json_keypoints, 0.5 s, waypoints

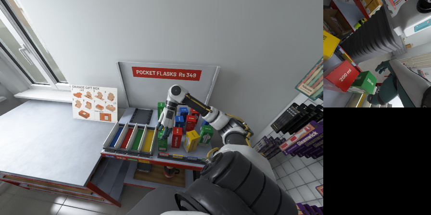R 338 -310 178, 23 25 -94, -72 70 0, 70, tips 15 4 124, 24 89 126, 6 89 125, -10 40 66, -21 39 59. Base. Head -40 40. Camera 58 -60 674, 58 -49 -65, -64 -77 0
{"arm": {"points": [310.0, -339.6, 290.5, 370.4, -341.4, 177.5, 305.9, -278.6, 177.8], "thumb": [14.8, 3.9, 124.2], "index": [23.7, 88.9, 125.6], "middle": [6.1, 89.0, 125.2], "ring": [-9.6, 40.5, 66.3], "little": [-21.4, 39.0, 59.3]}, "base": [0.0, 0.0, 0.000], "head": [-0.697, 0.701]}

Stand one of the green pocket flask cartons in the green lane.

{"arm": {"points": [310.8, -338.8, 259.1, 368.0, -336.8, 146.4, 311.2, -281.5, 146.5], "thumb": [14.8, 10.9, 124.2], "index": [23.7, 84.9, 125.6], "middle": [6.1, 84.0, 125.2], "ring": [-9.6, 40.4, 65.6], "little": [-21.2, 39.0, 59.4]}, "base": [-0.2, -0.1, 0.000], "head": [-0.695, 0.701]}
